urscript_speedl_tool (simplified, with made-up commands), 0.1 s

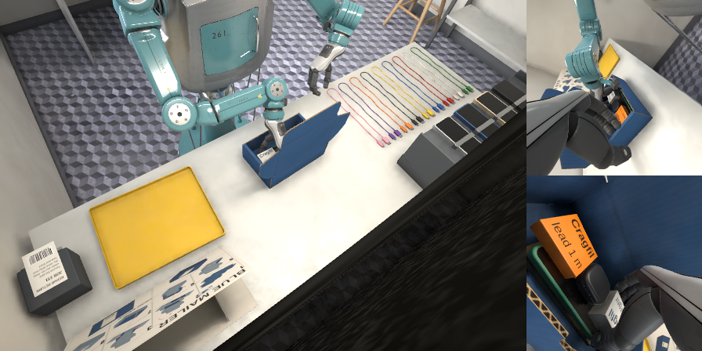R 71 854 549, -37 89 -27, 59 0 -81, 62, tips 15 8 124, 21 87 125, 4 83 125. L 233 739 759, 18 95 -25, 75 3 66, 30, tips 15 -24 124, 21 -69 125, 4 -70 125. Base. Camera 890, 5 87 50, 100 -6 0

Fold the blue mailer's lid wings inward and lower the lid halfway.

right: speedl(in_tool([-0.005, 0.001, -0.009, 0.00, 0.00, 0.00]), a=5)
right: rq_move(99)
right: set_thumb([-0.001, 0.010, 0.000])
right: set_index([0.000, 0.000, 0.000])
right: set_middle([0.000, 0.000, 0.000])
left: speedl(in_tool([0.000, 0.000, 0.000, 0.00, 0.00, 0.00]), a=5)
left: rq_move(174)
left: set_thumb([0.000, 0.000, 0.000])
left: set_index([0.000, 0.000, 0.000])
left: set_middle([0.000, 0.000, 0.000])
set_base([0.000, 0.000, 0.00])
